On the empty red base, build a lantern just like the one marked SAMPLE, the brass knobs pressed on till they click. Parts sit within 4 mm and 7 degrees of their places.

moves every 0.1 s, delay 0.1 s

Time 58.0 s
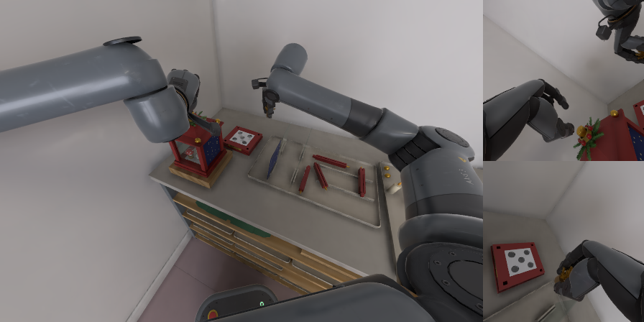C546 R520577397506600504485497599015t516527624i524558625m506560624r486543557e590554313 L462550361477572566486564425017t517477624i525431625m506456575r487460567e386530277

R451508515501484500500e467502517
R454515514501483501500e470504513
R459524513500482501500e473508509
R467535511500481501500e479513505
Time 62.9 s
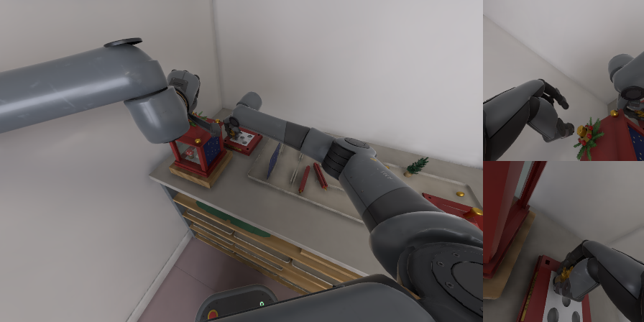C546 R487615409509599507431501572014t517527624i524557625m506559624r486543557e561568322 L462551362477572566486565425017t517477624i525431625m506456575r487460567e386530277

R501501500
R501496500t500512497
R500492500e501493502
R500490500
R500495499
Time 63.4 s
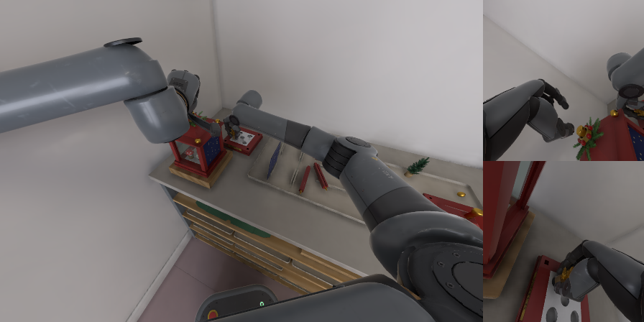C546 R487614408509599506431502572014t516528623i524557625m506560625r486543557e562567322 L462551361477572566486564425017t517477624i525431625m506456575r487460567e386530276

R500501499
R500503500
hold
hold
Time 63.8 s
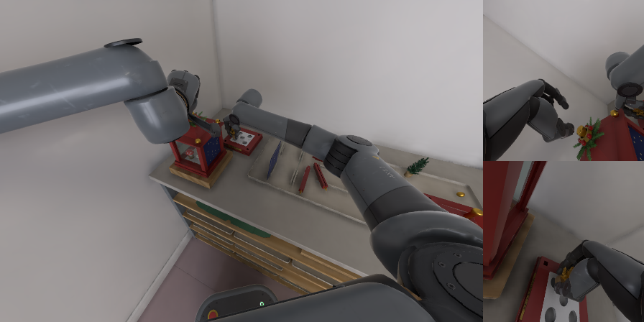C546 R487614408509599506431502572014t516528623i524557625m506560625r486543557e562566322 L462551361477572566486564425017t517477624i525431625m506456575r487460567e386530277

hold
hold
hold
R500504500500500501500
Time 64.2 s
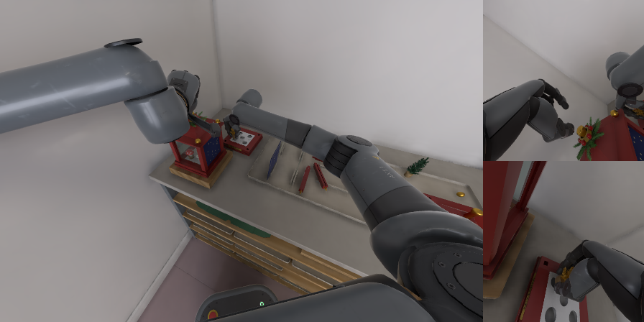C546 R487614408509599506431502572014t516528623i524557625m506560625r486543557e562566322 L462551361477572566486564425017t517477624i525431625m506456575r487460567e386530277

R500507500
R500507500500500501500
R500505500
R501506499
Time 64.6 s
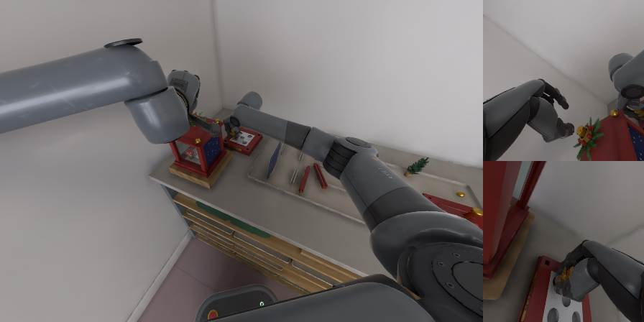C546 R487615408508600506431501572014t516528623i524557625m506560625r486543557e562567322 L462551361477572566486564425017t517477624i525431625m506456575r487460567e386530277

R501507500
R501507500t502511498m500495498
hold
hold
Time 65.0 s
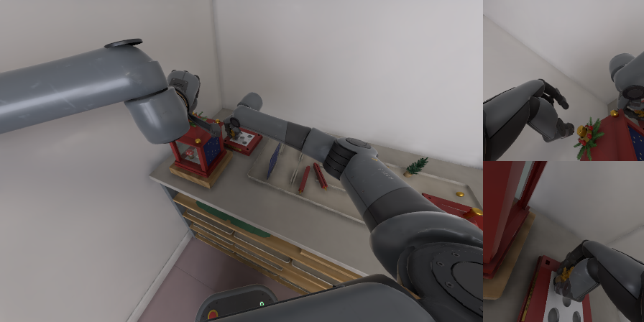C546 R487616408507599507431500572014t516528623i524557625m506559625r486543557e562568322 L462551362477572566486565425017t517477624i525431625m506456575r487460567e386530277

hold
R501507500
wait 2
R501502500
R501497500
R500492500
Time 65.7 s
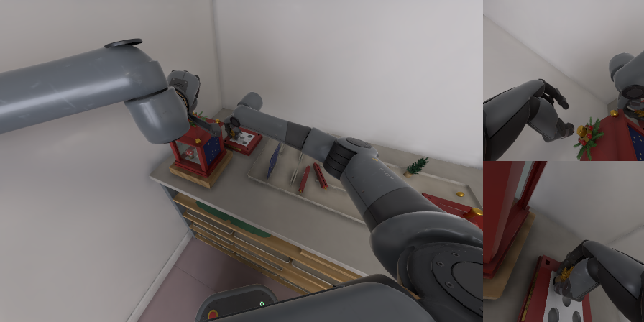C546 R487615408508599506431501572014t516528624i524557625m506559625r486543557e562568322 L462551361477572566486565425017t517477624i525431625m506456575r487460567e386530277

R500490500
R500495499
R500501500
hold
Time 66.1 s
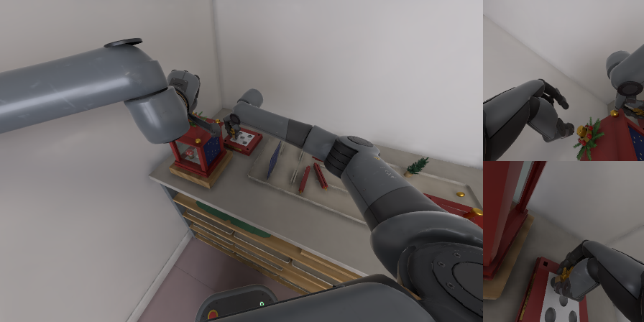C546 R487613408508600506431501572014t516528624i524557625m506560625r486543557e562567322 L462551361477572566486565425017t517477624i525431625m506456575r487460567e386530277

hold
R500500499
R500500499
hold
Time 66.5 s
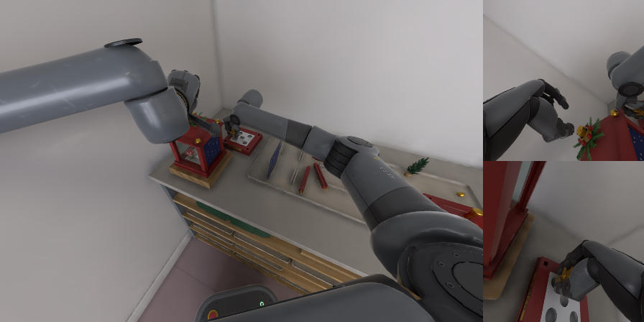C546 R487614408508600506431501572014t516528624i524557625m506560625r486543557e562567322 L462551361477572566486564425017t517477624i525431625m506456575r487460567e386530277

hold
hold
R500504500500500498500
R500508500501500497500
R499508500
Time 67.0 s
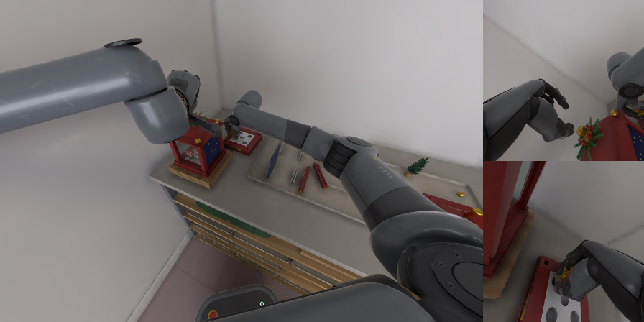C546 R487615408509599506431502572014t516528624i524557625m506560625r486543557e562567322 L462551361477572566486564425017t517477624i525431625m506456575r487460567e386530277

R500507500
R500508500
R500509500
hold
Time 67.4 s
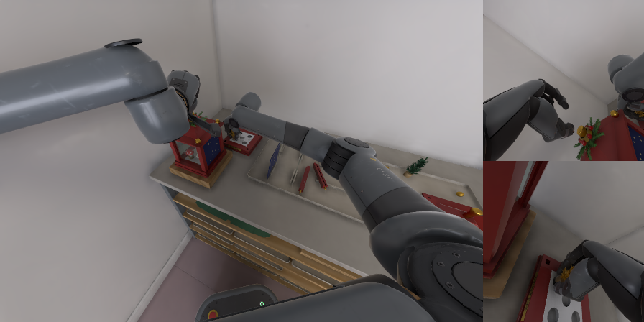C546 R487616409510599508431501572014t516527624i524557625m506559624r486543557e561568323 L462551362477572566486565425017t517477624i525431625m506456575r487460567e386530277

hold
R501509501
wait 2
R501503501
R501498500
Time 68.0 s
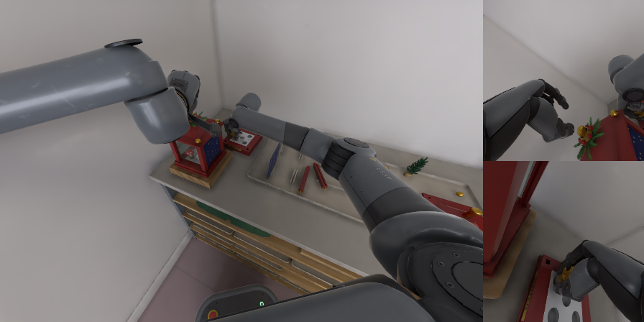C546 R487616409510599508431501572014t517527624i524556625m506559624r486543557e561568323 L462551362477572566486565425017t517477624i525431625m506456575r487460567e386530277

R500494500
R500491500
R500494500
R500501500
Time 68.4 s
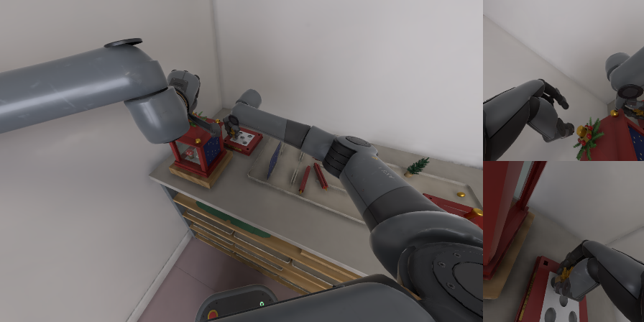C546 R487613408510599507431502572014t517528624i524557625m506559625r486543557e561567322 L462551361477572566486564425017t517477624i525431625m506456575r487460567e386530277

hold
R500502500
hold
hold
hold
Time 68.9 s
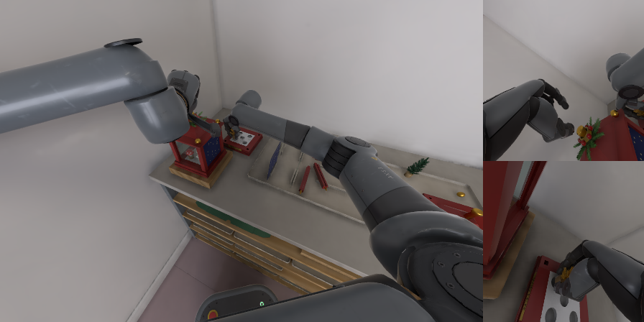C546 R487614408510599507431502572014t517528624i524557625m506559625r486543557e561567322 L462551361477572566486564425017t517477624i525431625m506456575r487460567e386530277

hold
R500501498500500499500
R499502496501500497500
R499504496
R499504498
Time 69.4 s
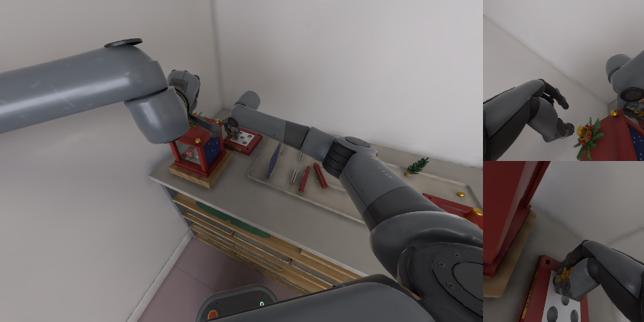C546 R487615407513599508431503572014t517528624i524557625m506559625r486543557e561567322 L462551361477572566486564425017t517477624i525431625m506456575r487460567e386530277

R500505500
R501505500
R501504500
hold
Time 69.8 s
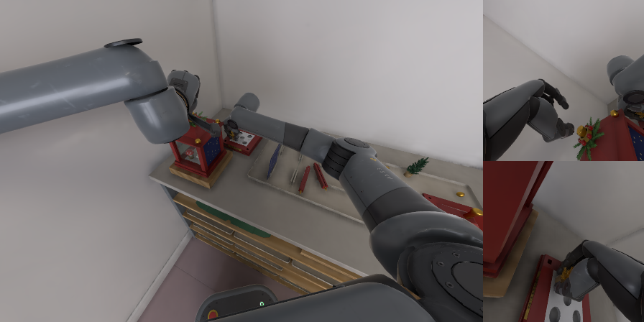C546 R487616407513599508431503572014t517528624i524557625m506559625r486543557e561568322 L462551361477572566486565425017t517477624i525431625m506456575r487460567e386530277

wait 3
R501502500t500506499i500498499m500498499
R501500500t500499500i500499500m500499500
Ri500501500m500501500
Rt500498500i500501500m500502500
R500500500t500498500i500503500m500503500
